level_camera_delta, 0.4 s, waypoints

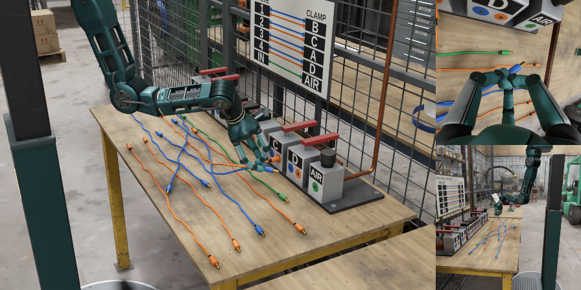R 116 681 1263, 48 84 -26, -3 -28 -96, 5, tips 0 -8 152, -10 -6 133, -10 6 151. Base. Camera 1605, -1 44 90, 100 2 0

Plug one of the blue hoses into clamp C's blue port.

R488498568500449500495t500516491i501501501m517491489 B500500500
